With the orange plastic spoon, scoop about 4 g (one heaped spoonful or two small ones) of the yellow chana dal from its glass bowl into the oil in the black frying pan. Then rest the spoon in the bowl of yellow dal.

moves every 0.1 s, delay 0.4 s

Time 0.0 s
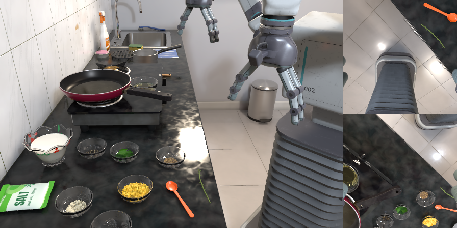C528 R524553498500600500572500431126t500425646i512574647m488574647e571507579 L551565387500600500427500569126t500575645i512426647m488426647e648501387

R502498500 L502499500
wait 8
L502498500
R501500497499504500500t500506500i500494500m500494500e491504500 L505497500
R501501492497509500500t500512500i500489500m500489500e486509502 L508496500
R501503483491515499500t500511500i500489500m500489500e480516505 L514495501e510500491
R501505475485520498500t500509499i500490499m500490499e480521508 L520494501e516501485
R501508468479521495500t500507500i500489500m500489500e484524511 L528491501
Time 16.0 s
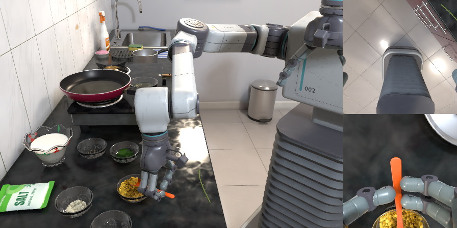C528 R496626386506600494446498416005t500487630i512508631m488508631e519552482 L578557388500600500427500569126t500575645i512426647m488426647e674498377

R502496501500500501500
R502493501501500502500
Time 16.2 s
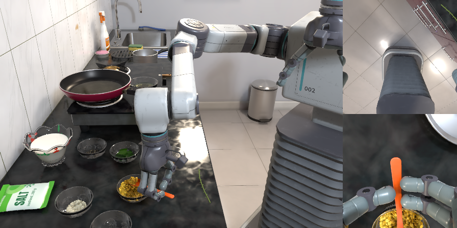C528 R496626386507600494446499416005t500487630i512508631m488508631e519552482 L577557388500600500427500569126t500575645i512426647m488426647e674498377

R501487501502501503500e505491493
R500481502503501505500e505489493
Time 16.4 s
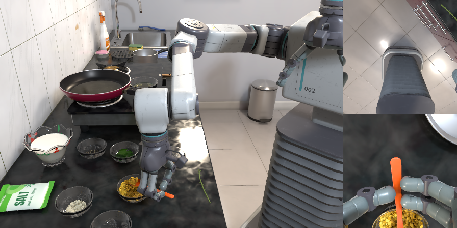C528 R496626386507600494446499416005t500487630i512508631m488508631e519552482 L578557388500600500427500569126t500575645i512426647m488426647e674498377

R498473506504502507500e504487496
R495469512505504507500e504483500
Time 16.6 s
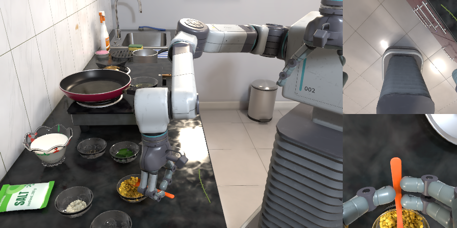C528 R496625386506600494446498416005t500487630i512508631m488508631e519551482 L578557388500600500427500569126t500575645i512426647m488426647e674498377

R490465521505507507500e501481508
R487465529504509506500e497483516
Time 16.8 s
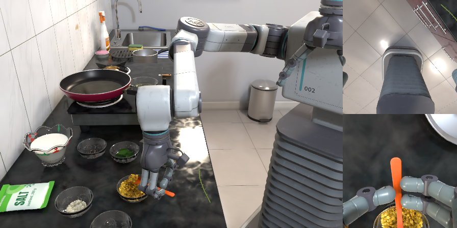C528 R496623386503600496445498416005t500487630i512508631m488508631e520548482 L577557388500600500427500569126t500575645i512426647m488426647e674498377

R484469536503509504500e494486524
R481473540502509502500t500507496m500494495e493489527
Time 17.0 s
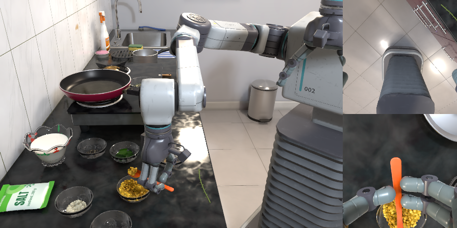C528 R495617388498600499444498417005t500487630i512508631m488508631e520544483 L578557388500600500427500569126t500575645i512426647m488426647e674498377

R481479543502509501500e493491530
R481482544501509501500
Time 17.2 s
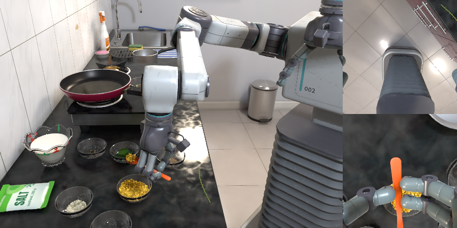C528 R493610393493600503440498420005t500487630i512508631m488508631e519540487 L578557388500600500427500569126t500575645i512426647m488426647e674498376

R481486545501509500500
R480488546500509500500
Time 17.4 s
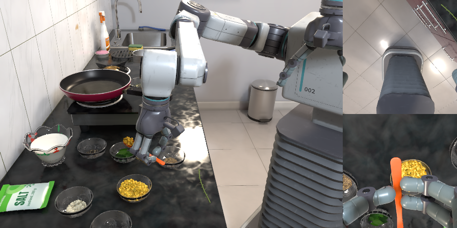C528 R489604401491599505434498424005t500487630i512508631m488508631e517537494 L578557388500600500427500569126t500575645i512426647m488426647e674498377

R481490545500508500500e497499534
R481491546500508500500
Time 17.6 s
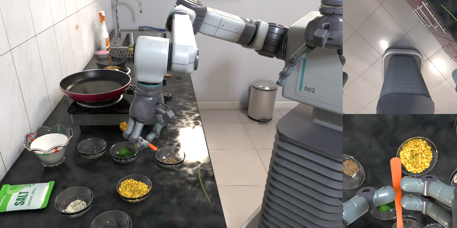C528 R484600410491599506430498429005t500486630i512508631m488508630e516536502 L578556388500600500427500569126t500575645i512426647m488426647e674498377

R481492547499508499500
R480493547499508499500
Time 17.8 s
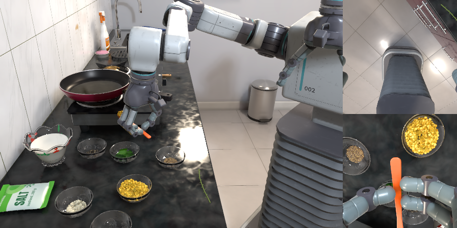C528 R480597420491599507425498434005t500486630i512508631m488508630e514536511 L578557388500600500427500569126t500575645i512426647m488426647e674498377

R481495548499507499500
R482496547499506499500e503506532
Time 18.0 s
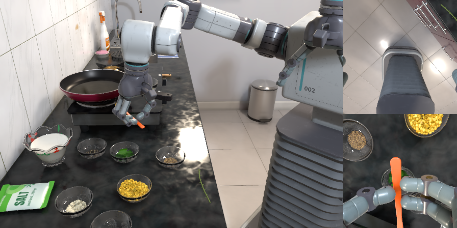C528 R476596429491599507421497438005t500486630i512508631m488508630e514536518 L577557388500600500427500569126t500575645i512426647m488426647e673498376

R482497547498506499500
R482496547497506499500
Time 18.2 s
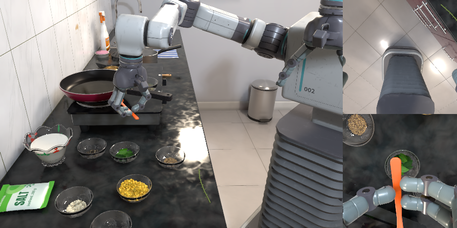C528 R471595439493600506418497443005t500486630i512508631m488508630e514538527 L577557388500600500427500569126t500575645i512426647m488426647e674498376

R482498547497505498500
R483498545497505498500
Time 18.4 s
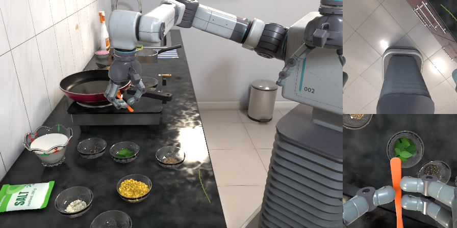C528 R467594449494600505415497447005t500486630i512508631m488508630e514539535 L577557388500600500427500569126t500575645i512426647m488426647e674498376

R486499539498504498500m500494497
R490499530498502499500
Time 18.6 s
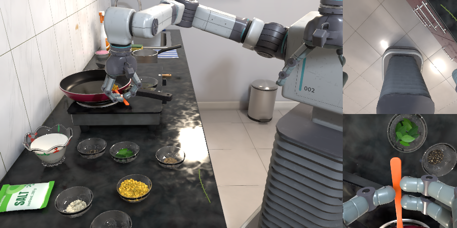C528 R463593459495600504413497451005t500486630i512508630m488508630e516542542 L577556388500600500427500569126t500575645i512426647m488426647e674498376

R494498520498501499500
R497497512
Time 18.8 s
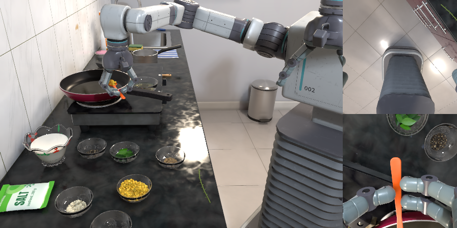C528 R459593469496600501411497454005t500486630i512508630m488508630e517545549 L577557388500600500427500569126t500575645i512426647m488426647e674498376

R499498506500501500500
hold
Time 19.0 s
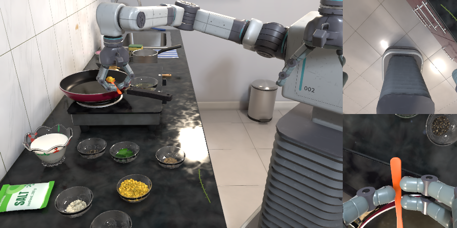C528 R456594477498600500410498457005t500486630i512508631m488508630e518547553 L577557388500600500427500569126t500575645i512426647m488426647e674498376

hold
hold
